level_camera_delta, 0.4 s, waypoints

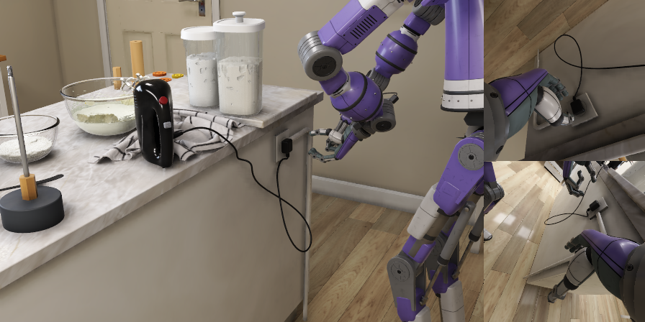R 353 653 1871, -12 98 12, -71 0 -70, 96, tips 16 -12 123, 21 106 124, 4 106 125, -13 107 122. L 199 566 1623, -86 1 51, -5 -100 -7, 41, tips 15 -19 124, 24 -76 125, 6 -75 125, -10 -40 66. Base. Camera 1346, -1 36 93, 100 2 0

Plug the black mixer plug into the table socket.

R500500500500500500499m500501500 L533479480500500501499t500500500i501502500m500500500r500500500 B500500500
